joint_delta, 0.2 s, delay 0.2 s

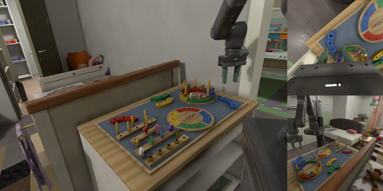R joints -18 56 79 0 45 -8, 603 108 145, 0 0 -100, -44 90 0, 44. Torso joints 421. Base. Camera -276 232 439, 87 32 -39, 31 -95 -9

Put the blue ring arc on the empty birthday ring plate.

R523584458499455478500 B500500500
